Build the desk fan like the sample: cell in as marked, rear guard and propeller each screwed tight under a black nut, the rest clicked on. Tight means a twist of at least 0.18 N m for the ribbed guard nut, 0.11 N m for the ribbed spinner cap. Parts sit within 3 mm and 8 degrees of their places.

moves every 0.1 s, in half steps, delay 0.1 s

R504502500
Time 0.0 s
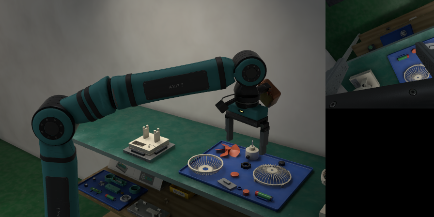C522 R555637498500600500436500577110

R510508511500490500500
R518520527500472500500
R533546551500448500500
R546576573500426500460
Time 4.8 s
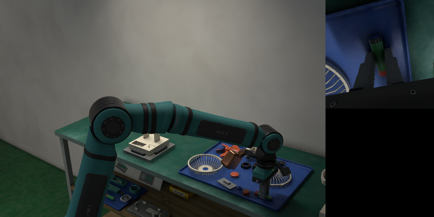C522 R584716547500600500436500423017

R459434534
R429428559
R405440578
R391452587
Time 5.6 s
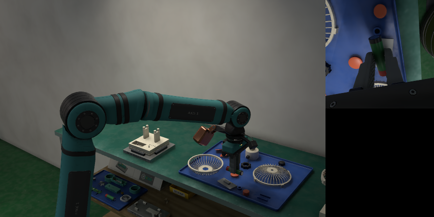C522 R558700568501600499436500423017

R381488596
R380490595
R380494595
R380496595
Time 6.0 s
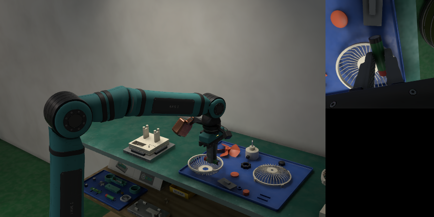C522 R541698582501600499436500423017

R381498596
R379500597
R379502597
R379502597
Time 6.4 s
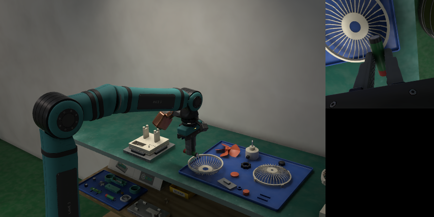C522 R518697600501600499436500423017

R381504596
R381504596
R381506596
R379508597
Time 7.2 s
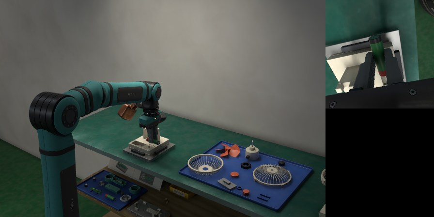C522 R479698632501600499436500423017

R416516569
R439514549
R467512528
hold
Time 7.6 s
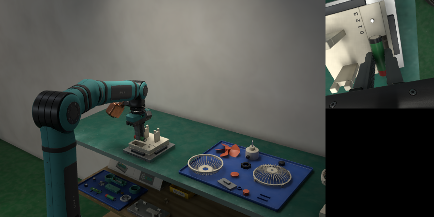C522 R465700643501600499436500423017

hold
hold
hold
R501514502
R500526500
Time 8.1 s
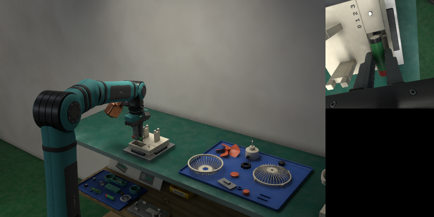C522 R464701644500600499436500423017

R500536500
R502536499
R502528499
R503520501
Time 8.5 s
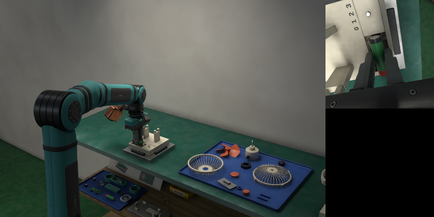C522 R463706644500600499436500423017

hold
hold
R502508499
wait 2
R502508499500500500510
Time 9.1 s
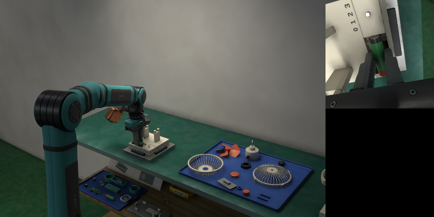C522 R463707644500600500436500423017

R502508499500500500507
hold
hold
R503496501
R503478501
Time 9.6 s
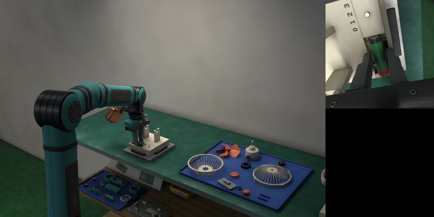C522 R463707644500600500436500423024

R503468501
R502472499
hold
hold
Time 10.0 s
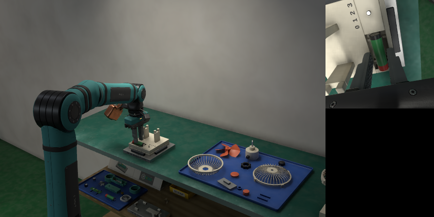C522 R463704644500600500436500423024

hold
R502500499501500502476
hold
hold
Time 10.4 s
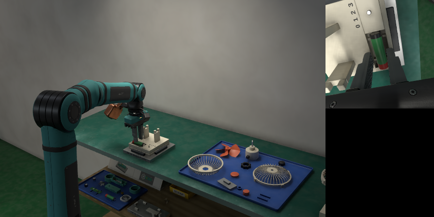C522 R463703644500600500436500423014

hold
R504506500
R504514500
R503520501
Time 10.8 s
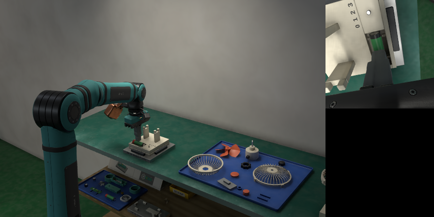C522 R463703644500600500436500423000

R503522501
R503520501
R502520499
R502522499
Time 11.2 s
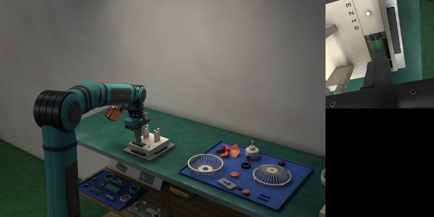C522 R463705644500600500436500423000

R502524499
R503524501
R503524501
R503526501
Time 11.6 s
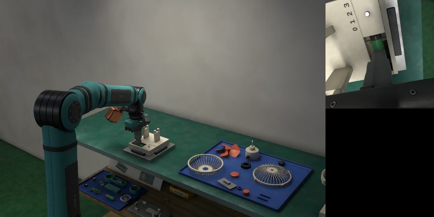C522 R463707644500600501436500423000

hold
R503520501
R502510499
R502504499
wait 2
R502504499500500500500
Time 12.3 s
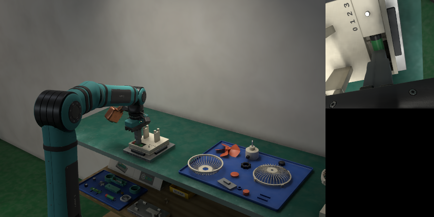C522 R463707644500600500436500423000

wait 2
R512482492
R525464483500502500500
R555452458500504500500
R584456435500506500500
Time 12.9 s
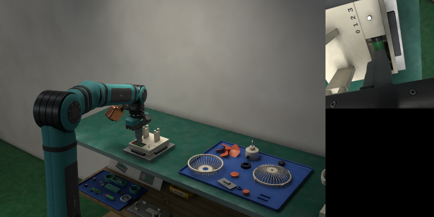C522 R465704643500600500436500423000

R608468416500508500500
R617480409500510500526
R620490405500510500500
R622496404498510501500
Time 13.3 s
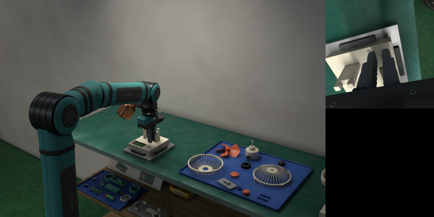C522 R481698630500600501432500426021

R622502404497510499500
R624504403497510499500
R622508404499510498500
R624508403499510498500
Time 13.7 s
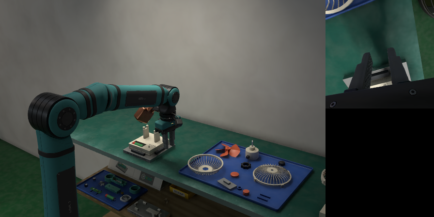C522 R501698614499600500428500430026

R624510403499510498500
R624512403499510498500
R624514403499510498500
R622516404497510499500
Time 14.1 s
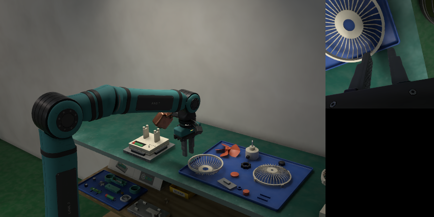C522 R520699598500600501425500434026

R622520404497510499500
R622522404497510499500
R617522409499510498500
R608522416500510500500
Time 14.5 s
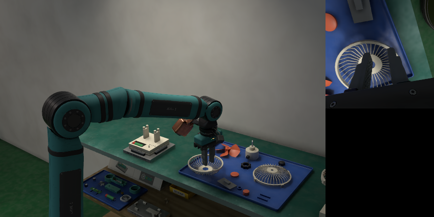C522 R539701582500600500421500439026

R585522434
R563522452
R538516474499502498500
hold
